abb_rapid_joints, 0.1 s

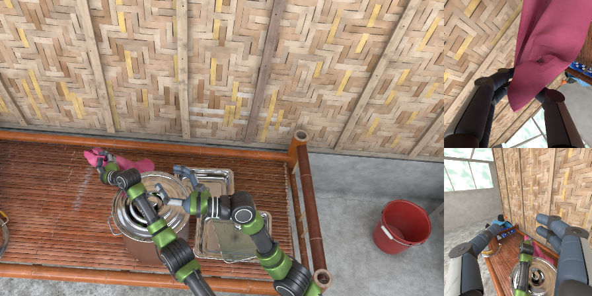R joints -59 109 36 41 -60 66, 447 495 774, 59 81 4, 81 -59 0, 60, tips 0 -39 145, 12 38 147, -12 38 146. L joints 41 88 25 -24 -60 -44, 779 828 382, 87 44 -22, -49 67 -57, 0, tips 0 8 145, 12 -5 147, -12 -4 147. Torso joints 88. Camera -176 384 1783, 60 -3 -80, 4 -100 7
T_ROB_R: MoveAbsJ [-59.4,109.3,35.6,40.9,-60.3,66.2], vmax, fine, tool0;
T_ROB_R: g_MoveTo 59.6;
T_ROB_R: Set_thumb [0.0,-39.0,145.3];
T_ROB_R: Set_index [11.5,37.5,146.5];
T_ROB_R: Set_middle [-11.5,37.9,146.3];
T_ROB_L: MoveAbsJ [40.5,88.0,25.2,-24.2,-60.2,-43.5], vmax, fine, tool0;
T_ROB_L: g_MoveTo 0.0;
T_ROB_L: Set_thumb [0.0,7.6,145.4];
T_ROB_L: Set_index [11.5,-5.3,147.1];
T_ROB_L: Set_middle [-11.5,-4.3,146.6];
Set_torso [88.2];

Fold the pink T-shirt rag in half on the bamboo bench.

T_ROB_R: MoveAbsJ [-59.4,109.2,35.7,40.8,-60.3,66.3], vmax, fine, tool0;
T_ROB_R: g_MoveTo 60.1;
T_ROB_R: Set_thumb [0.0,-39.2,145.3];
T_ROB_R: Set_index [11.5,37.9,146.6];
T_ROB_R: Set_middle [-11.5,38.2,146.3];
T_ROB_L: MoveAbsJ [42.4,86.9,25.6,-23.1,-59.9,-44.3], vmax, fine, tool0;
T_ROB_L: Set_thumb [0.0,-22.5,126.2];
T_ROB_L: Set_index [11.5,19.7,132.9];
T_ROB_L: Set_middle [-11.5,18.5,133.2];
